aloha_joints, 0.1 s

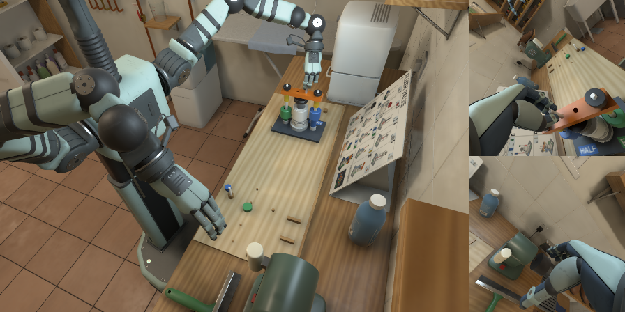R joints 152 28 54 89 67 -23 -32, 538 -188 418, 0 0 -100, 100 0 0, 81, tips 13 -10 103, 18 89 104, 3 90 105, -11 90 102. L joints 158 54 -21 74 -10 -70 -96, 435 500 225, 0 -5 -100, -49 87 -4, 1, tips 13 -31 104, 21 -47 106, 6 -41 105, -8 -35 49. Torso joints 827. Base. Camera 786 -354 883, -44 50 -75, 81 57 -9
[2.756, 0.943, -0.369, 1.287, -0.170, -1.224, -1.673, 0.01, 0.013, -0.031, 0.104, 0.021, -0.047, 0.106, 0.006, -0.041, 0.105, -0.008, -0.035, 0.049, 2.661, 0.485, 0.947, 1.547, 1.174, -0.399, -0.553, 1.00, 0.013, -0.010, 0.103, 0.018, 0.089, 0.104, 0.003, 0.090, 0.105, -0.011, 0.090, 0.102, 0.827, 0.000, 0.000, 0.000]

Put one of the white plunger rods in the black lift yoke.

[2.756, 0.943, -0.369, 1.287, -0.170, -1.225, -1.673, 0.06, 0.013, -0.028, 0.104, 0.021, -0.051, 0.105, 0.006, -0.046, 0.105, -0.008, -0.035, 0.049, 2.661, 0.485, 0.947, 1.547, 1.174, -0.399, -0.553, 1.00, 0.013, -0.010, 0.103, 0.018, 0.089, 0.104, 0.003, 0.090, 0.105, -0.011, 0.090, 0.102, 0.827, 0.000, 0.000, 0.000]
